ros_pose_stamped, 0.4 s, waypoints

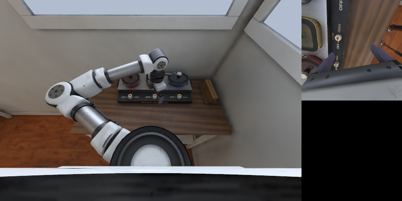R 595 -29 977, 0 0 -100, -91 -41 0, 110. Base. Head 0 57. Camera 240 0 1453, 54 0 -84, 0 -100 0
pose: {position: {x: 0.5952, y: -0.0288, z: 0.9772}, orientation: {x: -0.838, y: 0.545, z: -0.001, w: 0.002}}
gripper: {position: 0.1099}
base: {forward: 0.0000, left: 0.0000, turn_left: 0.000}
head: {pan: 0.001, tilt: 0.996}

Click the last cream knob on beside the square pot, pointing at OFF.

pose: {position: {x: 0.5933, y: -0.0288, z: 0.9792}, orientation: {x: -0.839, y: 0.545, z: 0.001, w: -0.001}}
